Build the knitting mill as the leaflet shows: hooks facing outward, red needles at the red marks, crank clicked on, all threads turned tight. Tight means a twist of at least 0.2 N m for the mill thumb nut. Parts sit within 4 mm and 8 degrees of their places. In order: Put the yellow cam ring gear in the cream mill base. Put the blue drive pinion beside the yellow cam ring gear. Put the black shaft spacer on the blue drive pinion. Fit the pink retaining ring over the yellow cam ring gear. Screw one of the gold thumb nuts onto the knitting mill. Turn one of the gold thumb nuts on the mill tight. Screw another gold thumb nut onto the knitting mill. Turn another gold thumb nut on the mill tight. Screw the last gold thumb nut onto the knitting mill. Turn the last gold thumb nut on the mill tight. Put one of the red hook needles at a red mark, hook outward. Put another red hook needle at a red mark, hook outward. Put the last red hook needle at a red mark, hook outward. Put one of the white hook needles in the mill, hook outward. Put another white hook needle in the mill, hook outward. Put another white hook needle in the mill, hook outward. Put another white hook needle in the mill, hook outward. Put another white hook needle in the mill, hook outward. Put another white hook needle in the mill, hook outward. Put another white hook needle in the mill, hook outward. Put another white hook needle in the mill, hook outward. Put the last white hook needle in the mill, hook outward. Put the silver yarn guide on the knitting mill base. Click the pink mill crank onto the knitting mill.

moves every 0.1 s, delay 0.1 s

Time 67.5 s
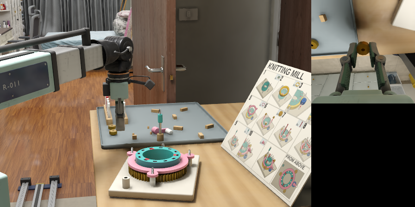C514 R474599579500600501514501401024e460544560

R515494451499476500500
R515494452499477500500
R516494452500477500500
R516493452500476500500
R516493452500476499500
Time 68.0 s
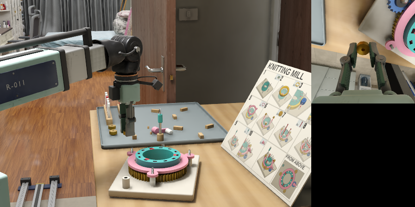C514 R481597558500600500548501412024e464542541

R515494452499476499500
R515494452499477499500
R515494452499477500500
R515494451500477500500
R515494451500476500500
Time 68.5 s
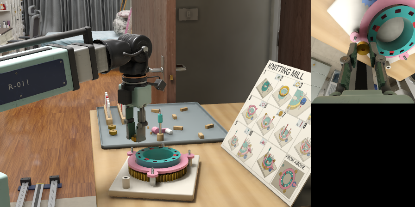C514 R488594537500600500575500434024e468540522

R515494452500476500500
R516494453499476500500
R515495454499477499500
R514499458499477499500
R511505463499479500500
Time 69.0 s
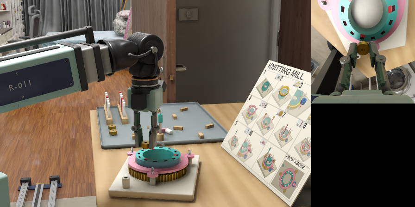C514 R494591516500600501594500465024e473538505

R509514473499486500500
R506521482500493500500
R503518491
R501510496
hold
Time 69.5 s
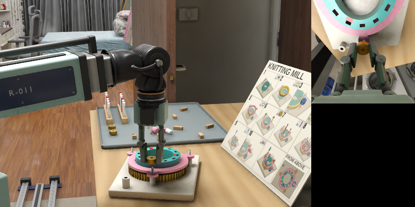C514 R497598507500600500598500481024e475543495

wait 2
R500501500
R501503501
R501506501
R501507500
R500506500
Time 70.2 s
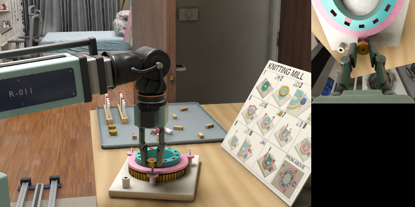C514 R498599507500600500598500481024e475544495

R500506500
R500506500
R500507500
R500505500
R500503500
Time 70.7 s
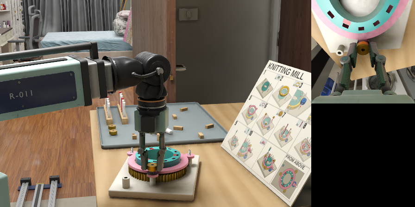C514 R498602507500600500598500480024e475546495

R500500500
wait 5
R500500500500521500500
R500500500500543500500
R500500501500558500500
R500500501500562500500
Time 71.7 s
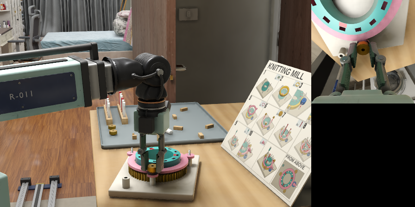C514 R498602507500600500592500460024e475547495

R500500501500563500500
R500500501500564500500
R501500501500564501500
R501500501500564501500
R501500501500564500500
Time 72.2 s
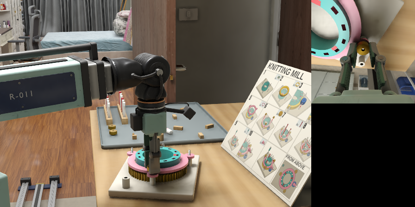C514 R498602507500600500522500402024e475547496

R501500500500564500500
R501500500500564500500
R501500500500564500500
R501500500500564500500
R501500500500564500500
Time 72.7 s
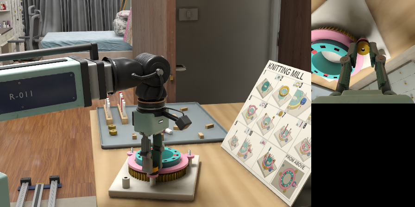C514 R498602507500600500433500426024e475547496

R501500500500564500500
R501500500500564500500
R501500499500563500500
R501500499500563501500
R501500499500564501500
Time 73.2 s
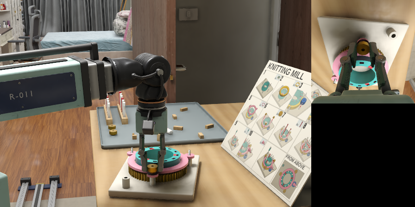C514 R498602507500600500401500513024e475547496

R501500499500561500500
R501500499500543500500
R501500499500522500510
R501500499500508500507
hold
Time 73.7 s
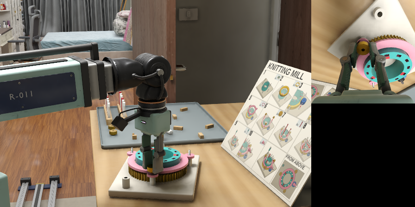C514 R498602507500600500436500577024e476547496

hold
R499500500
hold
R499500500500496500500
R499500500500478500500
R499500500500457500500
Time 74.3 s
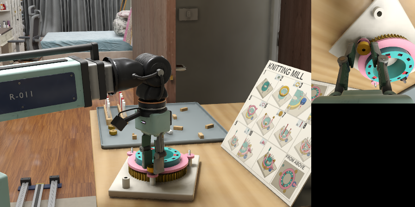C514 R498602507500600500437500577031e476547495

R500500500500442500500
R500500500500436500500
R500500500500435500500
R500500500500435500500
R500500500500435500500
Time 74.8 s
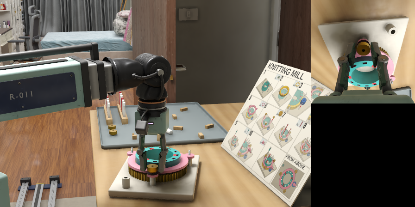C514 R498602507500600500400500510031e476547495

R500500500500435500500
R500500500500435500500
R500500500500435500500
R500500500500434500500
R500500500500434500500
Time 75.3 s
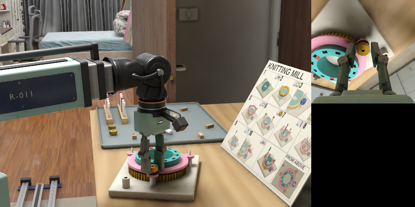C514 R498602507500600500436500423031e476547496

R500500500500434500500
R500500500500435500500
R500500500501435500500
R500500500501435500500
R500500500500435500500
